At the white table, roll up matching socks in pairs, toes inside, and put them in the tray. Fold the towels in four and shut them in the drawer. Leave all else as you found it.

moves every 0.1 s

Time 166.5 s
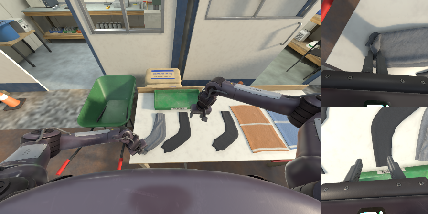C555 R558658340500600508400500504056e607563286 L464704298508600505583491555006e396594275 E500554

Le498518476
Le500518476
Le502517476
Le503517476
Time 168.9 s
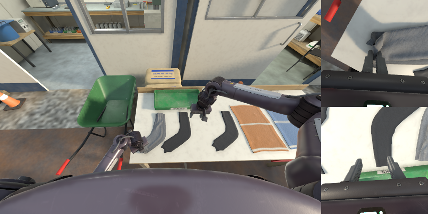C555 R558658340500600509400500504056e607563286 L465698298499600499583501555006e425623224 E500554

L507489504493499510500
L507491505493500510500
L508493505493500510500
L509496505493500511500
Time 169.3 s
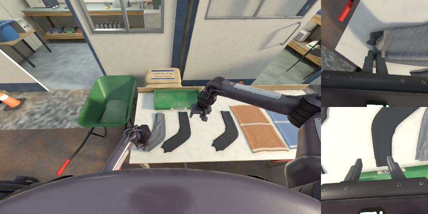C555 R558658340500600509400500504056e607563286 L469694301484598489582520554006e435626231 E500554

L509498505493500511500
L509500506493500511500
L510501506493500510500
L510502506494500510500
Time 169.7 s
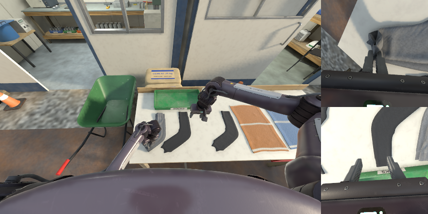C555 R558658340500600509400500504056e607563286 L473695304468592478577539551006e443625243 E500554

L509504505494500509490
L508506505494500508500
L508507505495500507500
L507507505496500507500
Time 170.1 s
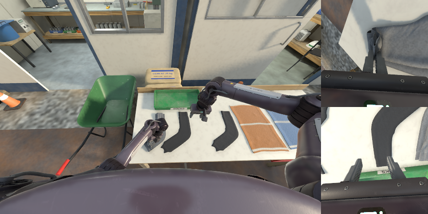C555 R557658340500600509400500504056e607563286 L477698306456585471571552547005e450622255 E500554

L505505503497500506500
L503503501498500503500
L501501500499500501500
hold
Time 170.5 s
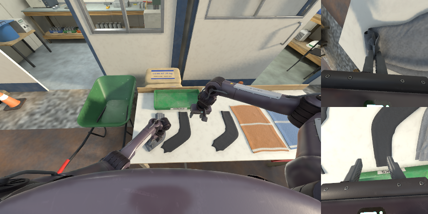C555 R557658340500600509400500504056e607563285 L479699307452582468568557546005e453620261 E500554

hold
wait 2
L500501499500500500517
L501502500499500501500
hold
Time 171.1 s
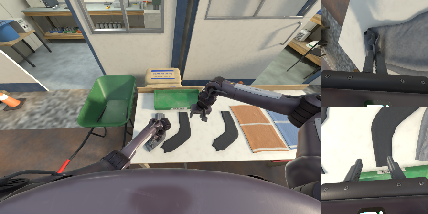C555 R558658340500600509400500504056e607563286 L479700308452582468568558545011e454619263 E500554

hold
hold
hold
hold
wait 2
